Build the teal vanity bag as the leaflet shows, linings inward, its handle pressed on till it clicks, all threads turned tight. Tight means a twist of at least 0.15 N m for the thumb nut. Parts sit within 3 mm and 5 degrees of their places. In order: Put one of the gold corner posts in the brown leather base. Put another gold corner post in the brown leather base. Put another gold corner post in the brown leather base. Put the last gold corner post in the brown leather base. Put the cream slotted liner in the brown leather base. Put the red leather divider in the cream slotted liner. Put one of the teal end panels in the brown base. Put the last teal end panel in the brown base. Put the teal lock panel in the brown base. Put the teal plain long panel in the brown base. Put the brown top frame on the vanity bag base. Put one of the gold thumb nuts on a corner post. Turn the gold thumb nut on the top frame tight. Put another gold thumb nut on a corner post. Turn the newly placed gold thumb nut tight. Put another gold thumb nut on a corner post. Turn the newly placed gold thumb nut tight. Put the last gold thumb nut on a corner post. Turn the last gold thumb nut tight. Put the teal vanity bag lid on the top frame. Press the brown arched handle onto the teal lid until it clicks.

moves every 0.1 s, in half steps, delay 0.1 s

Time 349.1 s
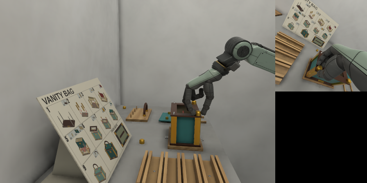C510 R555555443500600500405500532017t514536649i531571649m508574650r486550569e668518449

R499500502499440502500t506496499i500506501m500504500r500499507
R500500500497436501500t504499500m500502500r500499507
R500500500498436499500r500499505
R500500500500442500500i500501500
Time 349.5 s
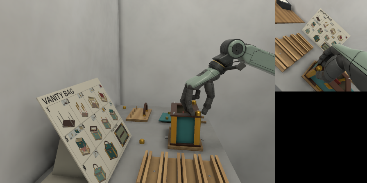C510 R555555443500600500400500493027t519532648i531578650m508579650r486549576e668518453

R500500500498466499500r500500502
R500500500498490499500
R500498500r500500501
hold
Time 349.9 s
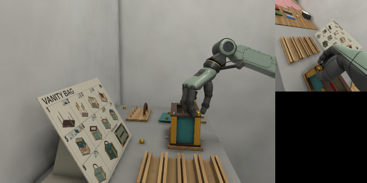C510 R555555443500600500406500466027t519532648i531579650m508579650r486548579e665517455

hold
Rt501499500
Rt501503500i500497500m500497500
Rt501506500i500493500m500493500
Rt500510500i500490500m500490500
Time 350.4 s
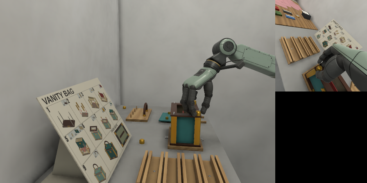C510 R555555443500600499406500466025t519534648i531578650m508578650r486548580e665517455

Rt500501501i500495500m500495500
Rt500497500i500495500m500495500
Rt501507498i499498499m500498499r500500499
Rt502519494i498493497m500494496r500500497
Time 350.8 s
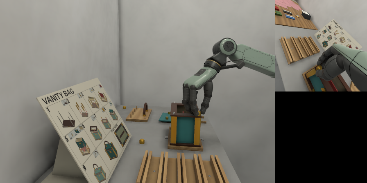C510 R555555443500600499406500466017t519535649i531571650m508571650r486548580e665517455

Rt503528491i498490495m499490494r500500496
R500500500500518500500t503526491i498490496
R498500499500544500500i498488496m499490496r500500497
R498498499500560500500r500500497
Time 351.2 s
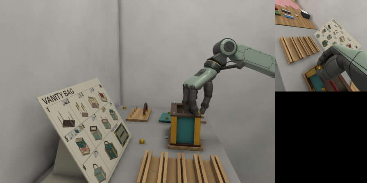C510 R555555443501600499403500476011t519539648i531569649m507569648r486548576e667518454

R498498499502564501500r500500497
R498500499502564501500m500489495r500501497
R498498499499564502500t507524492r500501497
R497498501502556501500
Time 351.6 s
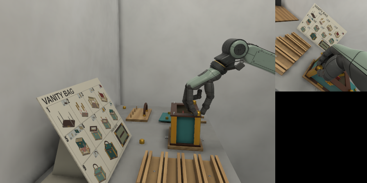C510 R555555443500600499403500523010t514540647i531567649m508570649r486549572e669518449

R497498501502532501500t511523492i497491496m499488494r500501497
hold
hold
Rt512521494m500489495r500501499
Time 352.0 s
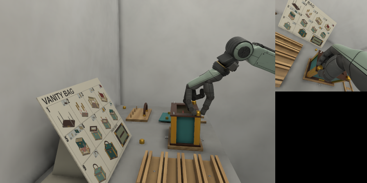C510 R555555443500600500409500542010t513540647i530568649m507570649r486550569e667518448

Rt505510498i499496499m500495498
Rt499500500i500499500m500500501r500500501
Rt499500500i500501500m500501500r500499501
Rt500500499m500501500
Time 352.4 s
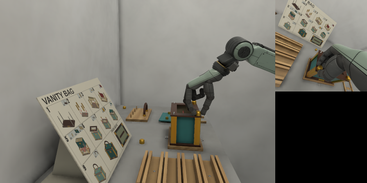C510 R555555443500600500409500542012t513538648i531568649m508570650r486551568e667518448

Rt501500499i500501499m500501499
Rt501500500i500502500m500502500
Rt502496500i500507500m500507500r500500502
Rt505492501i500511501m500509501r500499506
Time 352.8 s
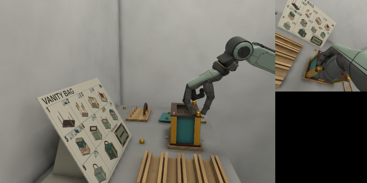C510 R555555443499600500409500542017t513536648i531571649m508573649r486550569e667518448

Rt506493501r500499507
Rt504497501m500504500r500499507
Rt502501500r500499505
Rt501502500r500500503
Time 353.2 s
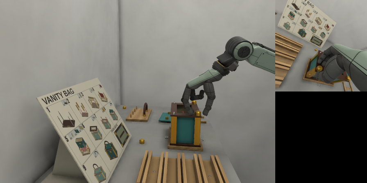C510 R555555443499600500409500542033t518529649i531581650m508581650r486549576e667518448

R500492500
R500480500r500500501
R500462500
R500446500
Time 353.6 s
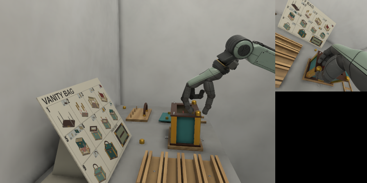C510 R555552443499600500409500542031t519531649i531581650m508581650r486548579e666517447

R495452487
R488470470501502498500m501500500
R486492460
R484510459500502500500
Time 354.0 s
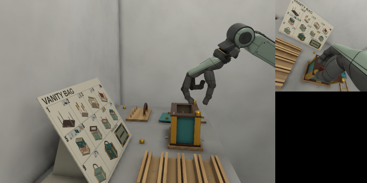C510 R553543439500600500410500543031t519531649i531581650m508581650r486548580e662515445

R489514471
hold
hold
hold
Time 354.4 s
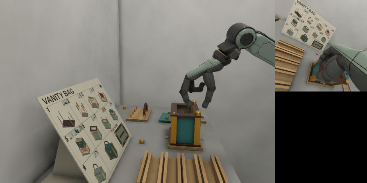C510 R551545433500600500410500544031t519531649i531581650m509581650r486548580e661514443

hold
hold
B502500499
R500500500 B510500492
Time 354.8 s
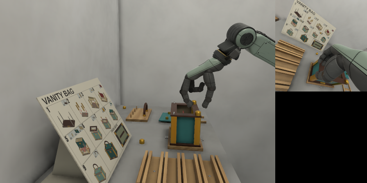C510 R551545434500600500410500544031t519531649i531581650m509581650r486548580e661514443

B522500481
R494504504 B535499469
B544498462
B549498459
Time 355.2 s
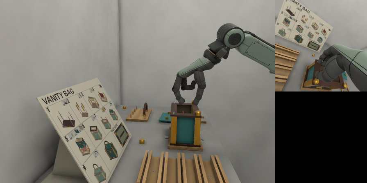C510 R543545445499600500413499548031t519531649i531581650m509581650r486548580e652514449

R499502504 B548498461
B543499464
B534499472
R505496497 B521499481
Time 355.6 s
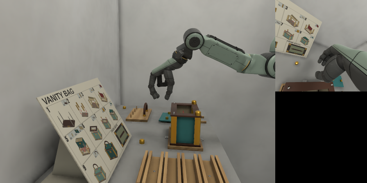C510 R522546474500600500419500559031t519531649i531581650m509581650r486548580e632514464

R503496495 B508500493
hold
hold
hold
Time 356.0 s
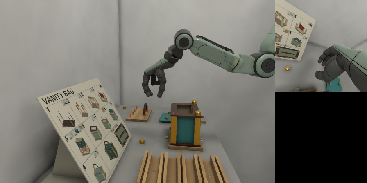C510 R518546481500600500421500561031t519531649i531581650m509581650r486548580e627514468

hold
R496504501
R495510495
R493518484
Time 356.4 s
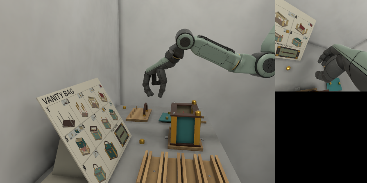C510 R518546481500600500421500561031t519531649i531581650m509581650r486548580e627514468

R484538472500502500500
R474556463
R467570455500502500500
R464574451
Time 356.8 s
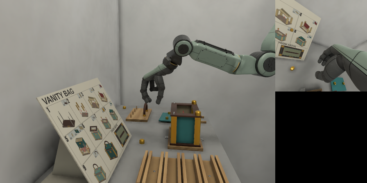C510 R514554475500600500422500562031t519531649i531581650m509581650r486548580e625513466

R466572451500502502500
R468570451500502502500
R470566454500502502500
R472558461
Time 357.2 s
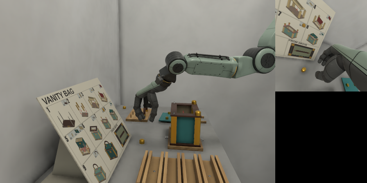C510 R506572463500600500423500563031t519531649i531581650m509581650r486548580e616506459

R478544470500502502500
R486528480
R494514490
R499504496500500500500
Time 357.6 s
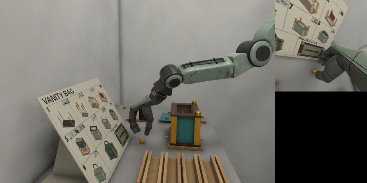C510 R502581458500600500423500564031t519531649i531581650m509581650r486548580e610502457

hold
hold
hold
hold
hold
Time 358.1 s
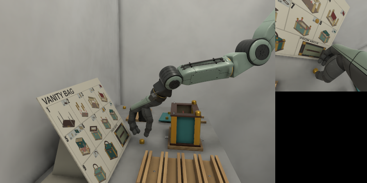C510 R502581457500600500423500564031t519531649i531581650m509581650r486548580e609501456

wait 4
R504514499
R506530499
R504536499
R500532500
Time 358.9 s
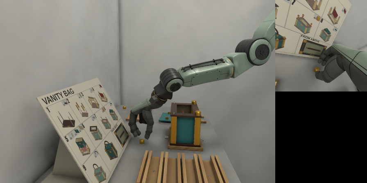C510 R503585457500600500423500564031t519531649i531581650m509581650r486548580e608500456

R500520500
hold
hold
hold
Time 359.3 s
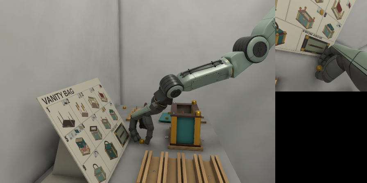C510 R503589457500600500424500564031t519531649i531581650m509581650r486548580e607499456

Rt500502500i500499500m500499500
Rt500505500i500495500m500495500
hold
Rt500504500i500495500m500495500
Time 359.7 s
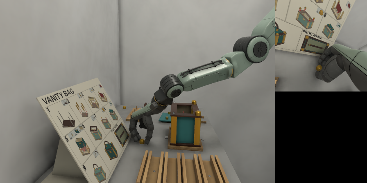C510 R503589457500600500423500564026t519534649i531578650m509579650r486548580e607499456

Rt500504500i500495500m500495500
Rt500504500i500495500m500495500
Rt500504500i500495500m500495500
Rt500499500i500499500m500495500
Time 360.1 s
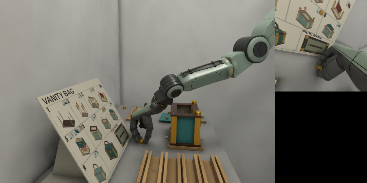C510 R503589457500600500423500564016t519537649i531573650m509573650r486548580e607499456

Rt500502500i500499500m500499500
Rt501509498i499496499m499498499r500500499
Rt502516495i499493497m499496497r500500496
Rt501514496i499493498
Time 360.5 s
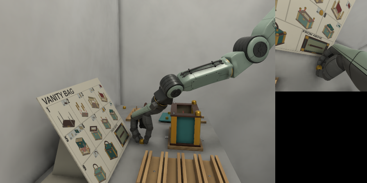C510 R503589457500600500423500564014t519538649i531572650m508571650r486548579e607499456

R500496500i499492498m500494498r500500496
R500474500t501512497i498491498r500500497
R502450500t501513496i498491497m500494498r500500497
R506442508500494500500r500501497
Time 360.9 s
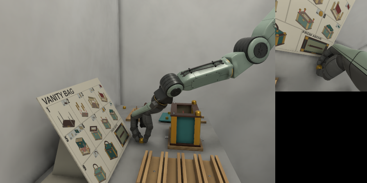C510 R503585457500600500423500564012t519539649i531572650m508570650r487548574e610502456

R515446514500488500500t502516495i498491497m500494497r500501497
R521448517500486500500t502518495i498490497m500493497r500501497
R525448524500482500500r500501497
R532450530500476500500t502518494r500501497
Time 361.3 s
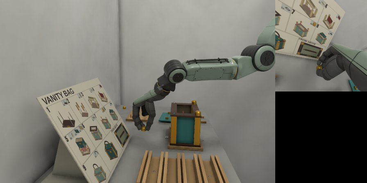C510 R506573460499600500418500557012t519539649i531571650m508570649r486549570e620510460

R537448533500472498500m499493497r500501498
R542444539500468498500
R545442543498466500500r500501499
R549448546498464500500
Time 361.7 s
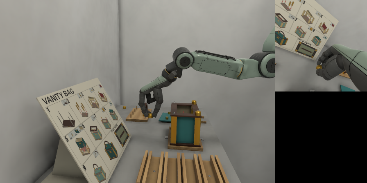C510 R513562466500600500409499540012t519540648i531571650m508570649r486551568e628515465

R549456546500462498500
R549468546500462498500
R549476546500464498500
R549484546500464498500
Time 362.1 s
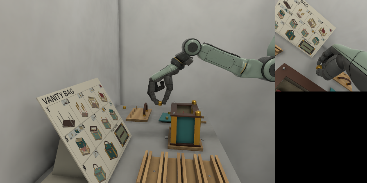C510 R524552476499600500401499513011t519540648i531571650m508570649r486551567e638519471

R547494544499464498500
R547500544499464498500
R545504543500466500500
R535504535500472500500
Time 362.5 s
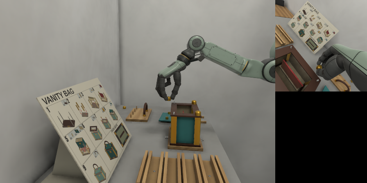C510 R535550486500600500401500485011t519540648i531571650m508570649r486551567e644521476

R524504522499482498500
R510502511500492498500
R501502502
hold
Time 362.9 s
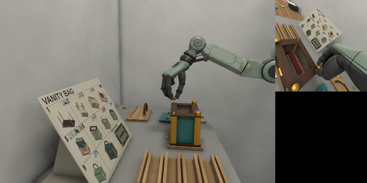C510 R541551492500600500405500470011t519540648i531571650m508570649r486551567e645521479

hold
hold
hold
hold
R502504500497500497500
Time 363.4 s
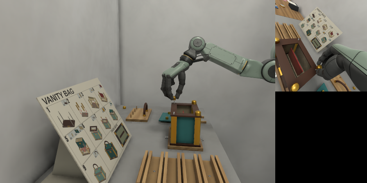C510 R541551492500600500404500470011t519540648i531571650m508570649r486551567e645521479

R504508501493500494500
R503508503
R501506502
R500506500t502517495i498489496
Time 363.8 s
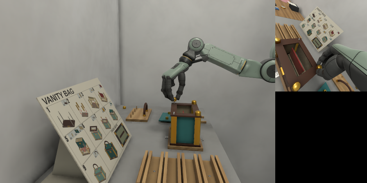C510 R542552492502600497404502470011t519540648i531571650m508570649r486551567e645521480

R500506498
R500508498
R500510500
R500508500
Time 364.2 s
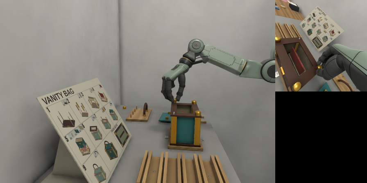C510 R542554492502600497404502470011t519539649i531571650m508569649r486551567e645521479

hold
hold
R500502500500530500500
R500502500500560500500m500495498
R500502500500568500500
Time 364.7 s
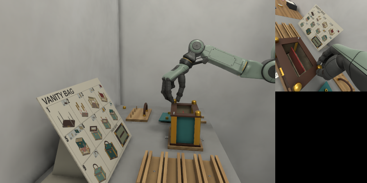C510 R542554492502600497402502479011t519539649i531571650m508569649r486551567e647522478

R500502500500566500500
R500502502500564500500
R500504502502566500500
R500502500502568500500
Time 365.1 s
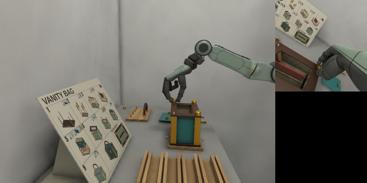C510 R542554491501600496404502529012t518539649i531571650m508570649r486551567e651523474

R500502500502566500500
R498502501500568500500
R498502501500570500500
R498502501502574500500
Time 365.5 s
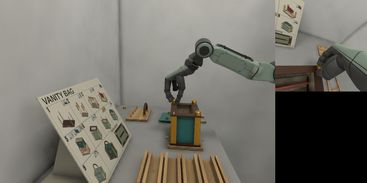C510 R542554491498600496436502577012t518539649i531571650m508570649r486551567e646522469

R500502502502578499500
R498502501500582498500
R498502501500584498500
R500502502500576498500
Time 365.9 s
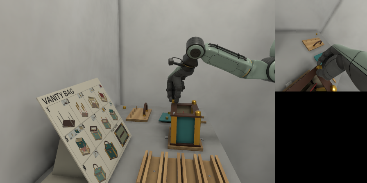C510 R542554491496600498491502600012t518539649i531570650m508570649r486551567e632517466

R499502504500546498500
R499502504500516498500
Rt505517495
hold
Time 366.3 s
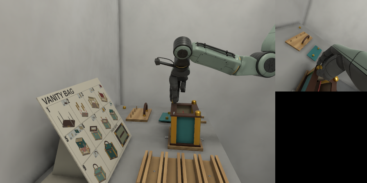C510 R542554491496600499520502598012t517539649i531570650m508570649r486551567e626513466

Rt503512497i498493498m500496499
R499502504500496500500t500504499i500498499m500499499
R500502502500494500500t499500500i500501500m500501500
R498502501500494498500t499500500
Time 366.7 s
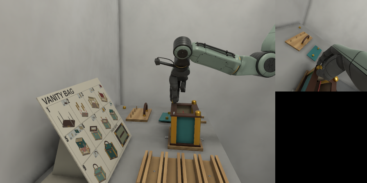C510 R542554491496600499519502598013t517538649i531570650m508570649r486551567e627514466

R498502501501492496500t500500499i500501500m500502500
R498502500501490494500t500500499i500501500
R499502498501480496500t501498500i500504500m500504500
R498502500500452498500t501495500i500507500m500509500r500499504
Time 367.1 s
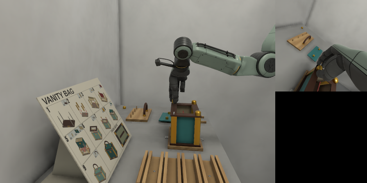C510 R542555491499600500513500599016t517536648i531572650m508572649r486551567e626514466

R500500500500428500500t502495500m500509500r500499506
R502500500500420500500t502498500i500504500m500505500r500499506
R502500500500420502500r500499507
R500500500500424502500t501501500m500499500r500499506
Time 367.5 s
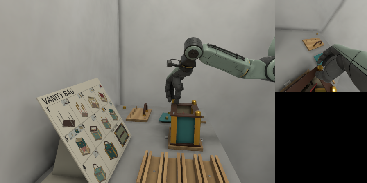C510 R541555491501600500459501591029t519532649i531579650m508581649r486550573e642521468

R500500500500428502500r500499505
R500500500500432502500
R500500500500434502500
R500498500500434502500
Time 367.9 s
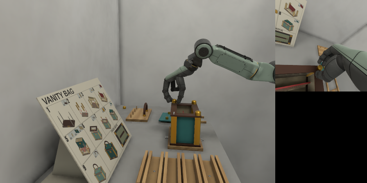C510 R541555491501600500418500557028t519533649i531579650m508580649r487549579e651523471

R502500500498434500500
R500500502498436500500
R498500501498436501500
R500500500498436501500
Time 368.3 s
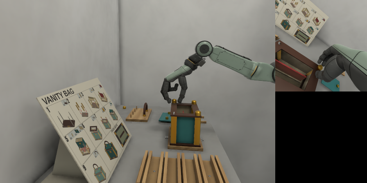C510 R541555491501600500401501510027t520533648i531579650m508580649r487549579e651523475

R502500500500434500500
R500498502500430500500
R500498502498428500500
R500500500498426500500
